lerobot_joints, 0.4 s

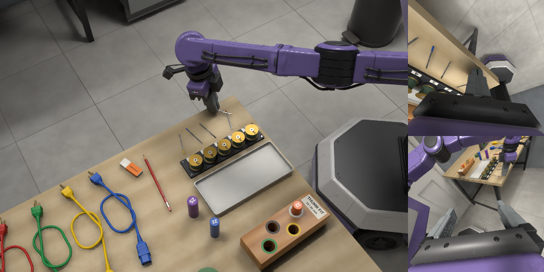R joints 125 71 62 127 135 48 -53, 415 -82 209, 6 87 -50, 95 -20 -23, 94. L joints 96 9 52 32 89 112 -35, 632 209 16, -24 7 -97, -27 -96 0, 2. Torso joints 627. Camera 533 997 1061, 9 -55 -83, -99 -12 -3
{"right_j1.pos": 125.1, "right_j2.pos": 70.8, "right_j3.pos": 61.7, "right_j4.pos": 126.6, "right_j5.pos": 134.7, "right_j6.pos": 48.4, "right_j7.pos": -52.5, "right_grip.pos": 100, "left_j1.pos": 96.4, "left_j2.pos": 9.0, "left_j3.pos": 52.3, "left_j4.pos": 32.4, "left_j5.pos": 88.7, "left_j6.pos": 112.0, "left_j7.pos": -35.2, "left_grip.pos": 2, "t1.pos": 627.0}

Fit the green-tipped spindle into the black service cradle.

{"right_j1.pos": 125.1, "right_j2.pos": 70.7, "right_j3.pos": 61.7, "right_j4.pos": 126.6, "right_j5.pos": 134.7, "right_j6.pos": 48.3, "right_j7.pos": -52.5, "right_grip.pos": 100, "left_j1.pos": 99.0, "left_j2.pos": 9.1, "left_j3.pos": 51.8, "left_j4.pos": 32.6, "left_j5.pos": 88.3, "left_j6.pos": 115.1, "left_j7.pos": -37.0, "left_grip.pos": 0, "t1.pos": 627.0}
